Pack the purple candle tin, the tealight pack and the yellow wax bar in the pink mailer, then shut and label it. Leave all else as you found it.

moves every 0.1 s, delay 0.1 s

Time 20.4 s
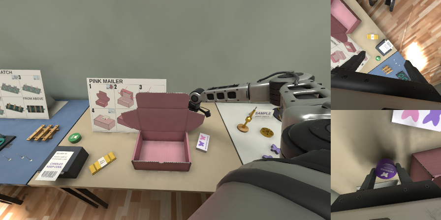C541 R527633366477597501496500400054e590548324 L407534294500600499417499444110e398491223 E466541

R500481499
R500490500
R500496500
hold
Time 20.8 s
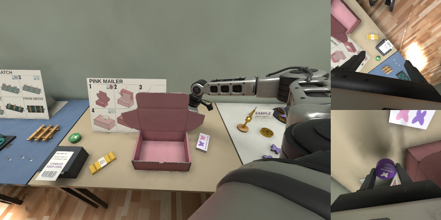C541 R527624365478597501496500400054e593545323 L407534294500600500417499444110e398491223 E466541

hold
R502494501500503500500
R505487502499508499500
R510475502498513498500
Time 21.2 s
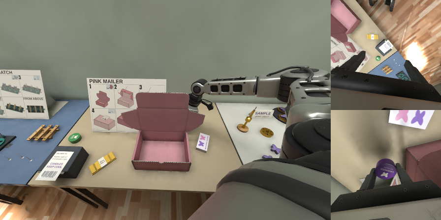C541 R528622365478597501495500400054e593544323 L407534294500600499417499444110e398491223 E466541

R514466502498517497500
R516459501497519497500
R518456499496519496500
R518455495497517496500
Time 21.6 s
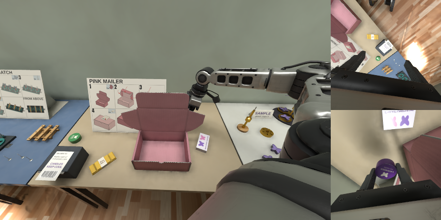C541 R533608366482598503470497405054e598540319 L407534294500600500417499444110e398491223 E466541

R517454491497515496500
R514455485497515496500
R511458480498515496500
R507463475499514496500
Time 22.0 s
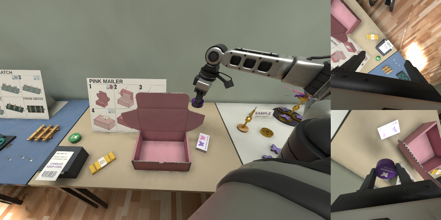C541 R541588362488599503447496415054e602536315 L407534294500600499417499444110e398491223 E466541

R502468471500514497500
R495478469500514498500
R490488468501514499500
R485498470502514499500
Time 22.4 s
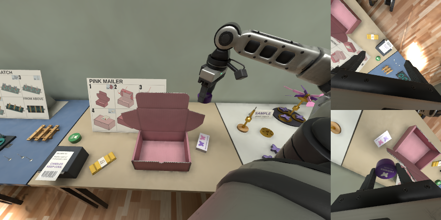C541 R541573348494600505428499431054e606534311 L407534294500600500417499444110e398491223 E466541

R481508472502514500500
R478517476502514501500
R476523481503514501500
R474528484503514501500e486502516 Le500500500
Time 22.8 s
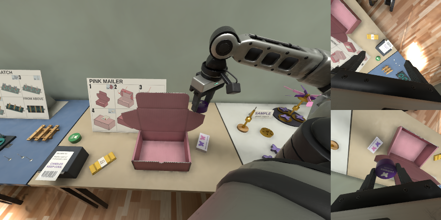C541 R534577338496599510416502446054e604535312 L407534294500600500417499444110e398491223 E466541

R474532487504515502500
R475534491504516502500
R476538493503516502500
R477540496503518502500
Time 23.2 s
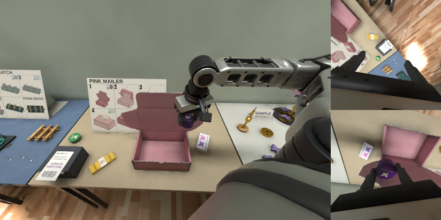C541 R521593332497598517405503470054e593538323 L407534294500600500417499444110e398491223 E466541

R479541498503519502500
R483542499503517502500
R487543500502514502500
R493543501501509501500
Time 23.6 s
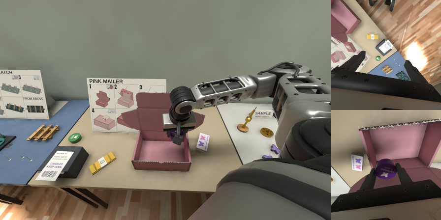C541 R513609331500598521400501494054e584545329 L408534294500600500417499444110e398491223 E466541

R497542500501505500500e489515503
R499538500
R500534500
R500529500
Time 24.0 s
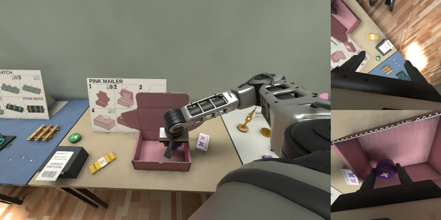C541 R511630331501597523400501503054e577554330 L407534294500600500417499444110e398491223 E466541

R500522500500500501500
R500514500
R500509500
hold
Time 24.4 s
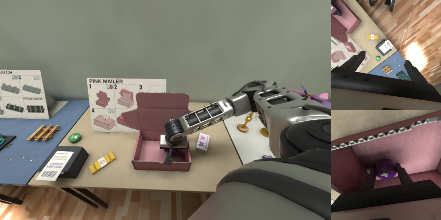C541 R511639331500597523400500503054e576558330 L407534294500600500417499444110e398491223 E466541

hold
hold
R500500500
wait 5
R500500500500500500517
hold
hold
hold
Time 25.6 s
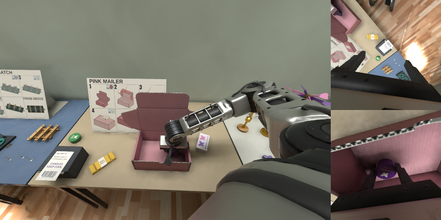C541 R511639331500597523400500503054e576558330 L407534294500600500417499444110e398491223 E466541

hold
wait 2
R500501500
R500496500
R500482500
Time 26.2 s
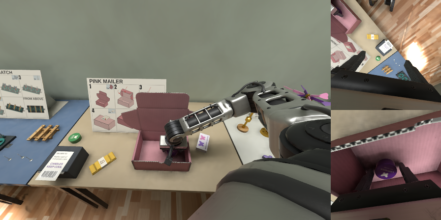C541 R511639331501597523400500503071e576558330 L407534294500600500417499444110e398491223 E466541

R500468500
R500459500
R497455499
R490453499499498500500
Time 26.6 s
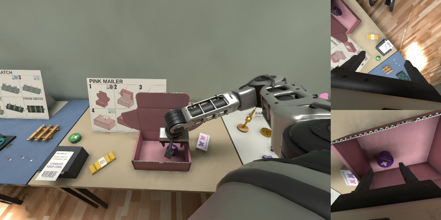C541 R511624331500597523400500503071e579553330 L407534294500600500417499444110e398491223 E466541

R481454498498496501500e490482509
R473455497498494503500
R469454497498493503500
R471452498498493503500
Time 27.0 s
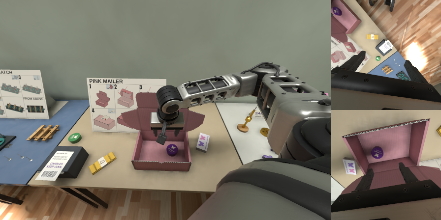C541 R501603330496598520400496496071e576546333 L407534294500600499417499444110e398491223 E466541

R475451501499493503500
R482449505500492502500
R490448509503492502500
R498449514506491503500e505478499
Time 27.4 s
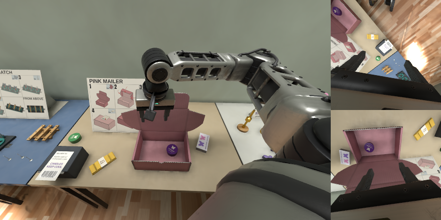C541 R492578332489597520402492483071e567536337 L407534294500600500417499444110e398491223 E466541

R507453520510489504500e516479494
R515459527514488504500
R521467532517488504500
R523475537520487505500
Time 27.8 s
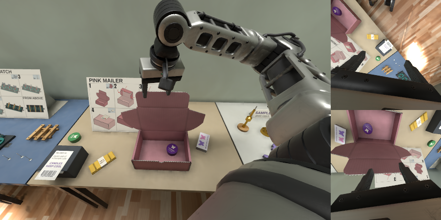C541 R496560341480592533406492466071e574529334 L407533294500600500417500444110e399491223 E466541

R522484538522487505500
R517490535520489505500
R512494529516491504500
R507497519511494503500
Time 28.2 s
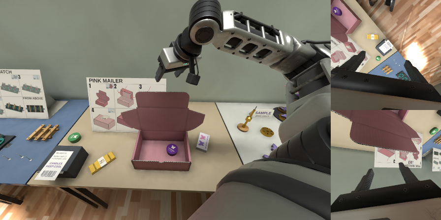C541 R505553357465577554414498448071e591532325 L407533294500600500417500444110e398491223 E466541

R504499510507497502500
R502499504
hold
hold
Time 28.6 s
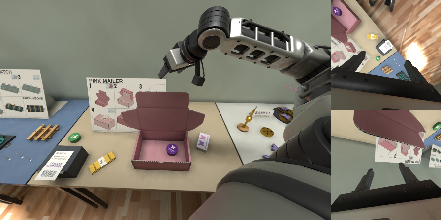C541 R506552361461571559417501444071e597533320 L407533294500600500417500444110e398491223 E466541

hold
E514500
E541500
E575500
E601500
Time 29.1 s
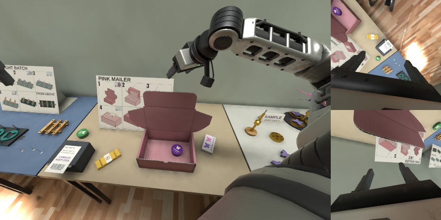C541 R525552359470571564410501457071e609533306 L418533307500600500410499457110e398491239 E474541

E613500
E605500
E580500
hold
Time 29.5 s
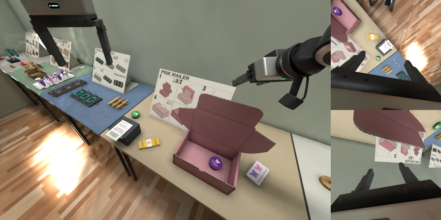C541 R579552336502571571400501502071e630533251 L460533337499600500400499501110e412491284 E501541

hold
hold
hold
hold
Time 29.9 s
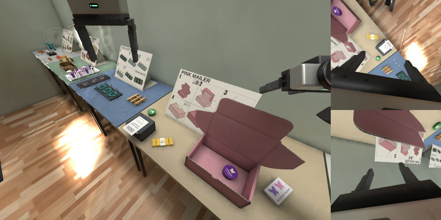C541 R586552330506571570400501509071e631533242 L467533340499600500400499508110e416491290 E505541

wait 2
B501500497
B504500487
B508500472
L502500501 B513499457
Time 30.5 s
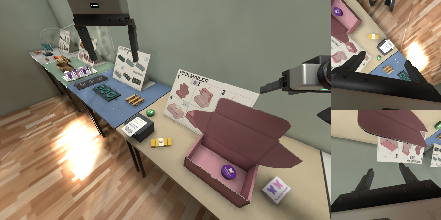C541 R586552330507571570400501509071e631533243 L467533340500600500400500508110e416491289 E505541

R502501500 B517499445
B519499437
B520499433
L500500500 B519499435
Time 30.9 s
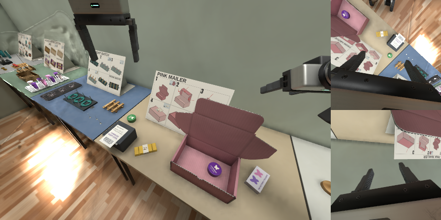C541 R586552330507571570400501509071e631533244 L467533340499600500400499508110e415491287 E505541

B518499441
B515499450
B511499462
L499500499 B506500478
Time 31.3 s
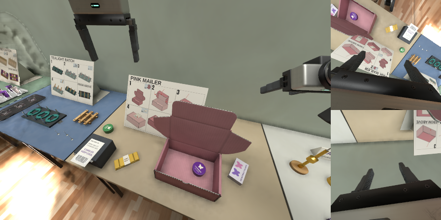C541 R586553330506571570400500508071e631533243 L467533340499600500400499508110e415491288 E505541

R499499500 B499500492
L498500499 B487500493
R499499499 B472500485
R500499497 B458501476
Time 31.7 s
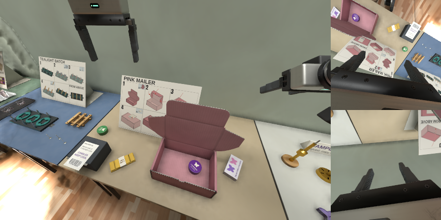C542 R586553330507571570400501509071e632533241 L467534340500600499400500508110e416491289 E505541

B450502471
R500499498 B448502470
B453501473
B464500479
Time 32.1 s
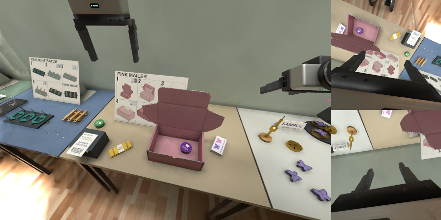C541 R586552330506571570400501509071e632533243 L467533340499600500400499508110e416491291 E505541

B479500487
hold
R499502504
hold
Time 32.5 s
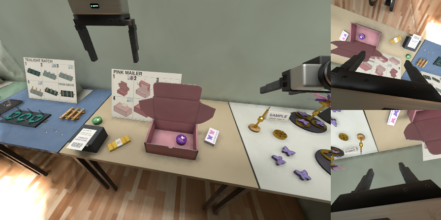C541 R586552330506571570400501508071e632533242 L467533340499600500400499508110e416491290 E505541

hold
hold
hold
hold
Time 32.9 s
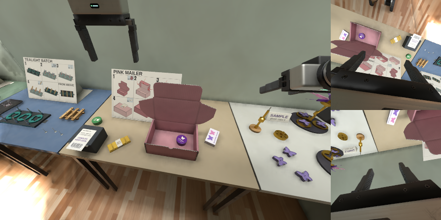C541 R586552330506571570400501509071e631533243 L467533340499600500400499508110e416491290 E505541

R497508501497502501500 L498507500500502500500
R494517503494503502503 L495516500500505500492
R488531506490506503500 L490530501500510500500
R483543507486508504500 L487542501499514500494
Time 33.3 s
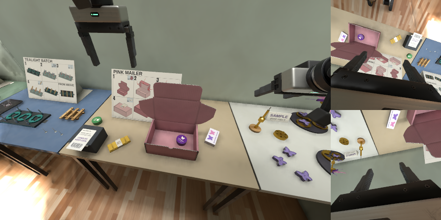C541 R584558331507575565401499512074e631533246 L466538340499600500401499514102e414493291 E505541

R481550507485509504500 L485549501499516500500e483520502
R480553506486509503505 L485552501500517500494e484520502
R479553503489508502500 L485552500500517500500e484523502
R478552502491507501503 L484552501500517500494e486524503
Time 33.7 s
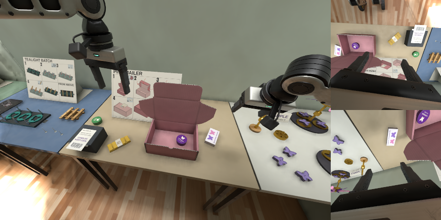C541 R574583334511589545404498527079e624540264 L458563340499600499409500541090e405504292 E505541

R478551501493506501500 L484552501500516500500e488523502
R478551502495506501500 L485552501500515500494e490522502
R479550503495506502500 L485552501500515500500e491523502
R481547505495505502500 L484551501500514500497e492523502
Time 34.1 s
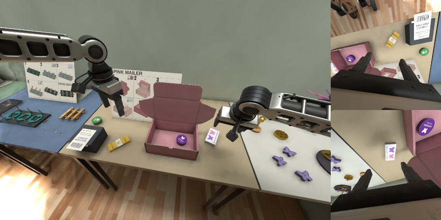C541 R566604335513593535407500536082e618547272 L452584340499600499420500560078e401512293 E505541

R486542507495504502500 L484552501501513499500e493522501
R492536509496502501500 L486552501501513499500
R499529510498501501500 L488549501501512499500e496526502
R502522511 L489547501501511500500e497528502
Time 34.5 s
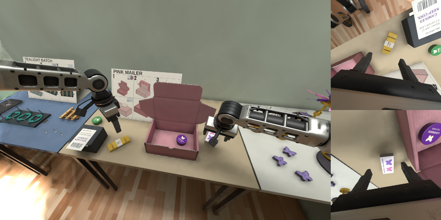C541 R561621339513595528409500541082e610555279 L445607341499600499434500575075e399522294 E505541

R503514508 L492542500501508500500e501525504
R502508505e497500502 L495536500500505500500
R501504503 L499525500
L500515500
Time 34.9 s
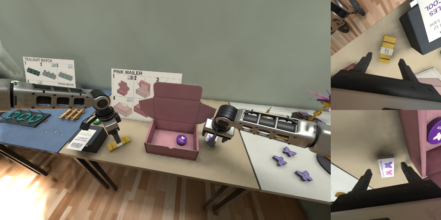C541 R562627342512595528409500541082e608558280 L442625341500600499443500582075e399533296 E505541

L500507500
hold
hold
L500499500
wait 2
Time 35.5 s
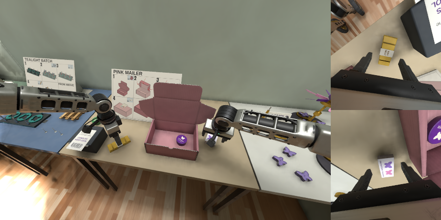C541 R562628342512595528409500541082e608558280 L442628341500600500442500582075e400535297 E505541

L500499500
hold
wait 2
R501502502 L499504501
R502506504 L499510501
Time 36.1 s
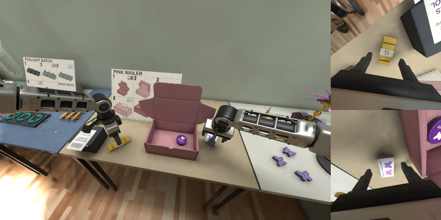C541 R562628342512595528409500541082e608558280 L442628341500600500442500582075e400535296 E505541

R503511507500501500500 L500517501501501499500
R504515508 L500522501
R503518507 L500522501
R502518506 L500520501500500500470
